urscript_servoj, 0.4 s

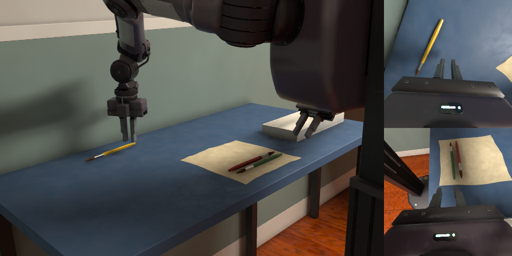R joints 103 69 -138 112 -31 36 -151, 348 -170 61, -20 74 -64, 97 26 1, 30. L joints 103 26 -138 65 -54 27 -88, 610 282 55, 2 0 -100, -65 -76 -1, 16. Torso joints 720. Base. Camera -559 659 434, 86 -43 -28, -46 -89 -3
servoj([1.7926, 1.2001, -2.4101, 1.9614, -0.5494, 0.6338, -2.6279]) # right
rq_move(185) # right
servoj([1.8004, 0.4578, -2.4100, 1.1327, -0.9396, 0.4654, -1.5338]) # left
rq_move(219) # left
set_torso([0.720])
set_base([0.000, 0.000, 0.0000])

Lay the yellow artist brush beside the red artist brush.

servoj([1.7956, 1.2025, -2.4117, 1.9645, -0.5510, 0.6331, -2.6283]) # right
servoj([1.6557, 0.3552, -2.4300, 0.7204, -0.9749, 0.6283, -2.1923]) # left
set_base([0.000, 0.000, 0.0002])
